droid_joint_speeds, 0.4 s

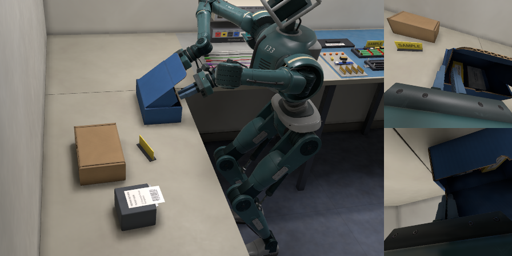R joints 102 52 -117 133 -154 70 100, 489 -177 116, 81 3 -58, -2 100 3, 2. L joints 104 14 -116 128 32 -98 126, 450 37 131, 89 4 -45, 6 -100 2, 16. Torso joints 339. Base. Camera 792 1583 1105, -20 -79 -58, -98 19 8

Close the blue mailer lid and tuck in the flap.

[0.00, 0.00, 0.00, 0.00, 0.00, 0.00, 0.00, 1.00, 0.44, 0.86, -0.55, 0.43, -0.72, 1.15, -0.63, 0.71, 0.000, 0.000, 0.000, 0.000]
